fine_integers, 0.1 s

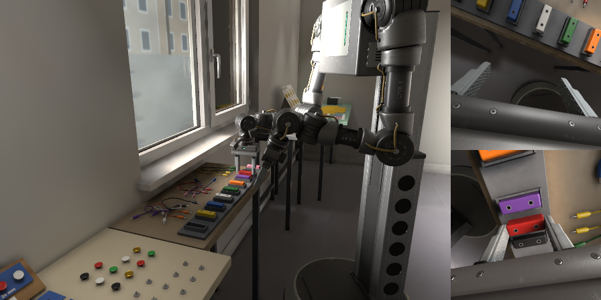R 440 -126 784, 0 -1 -100, 91 -42 0, 59. L 417 158 862, 38 -11 -92, -28 -96 0, 110. Base. Camera 559 1132 1235, -3 -96 -27, -100 3 -2
44021,-12585,78432,26410,16946,-72,5885,41707,15785,86232,29893,-4329,6152,11000,0,0,0

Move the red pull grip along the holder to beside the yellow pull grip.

44082,-12716,80372,26502,16841,-3,4912,41701,15784,86240,29894,-4331,6155,11000,-1,0,0
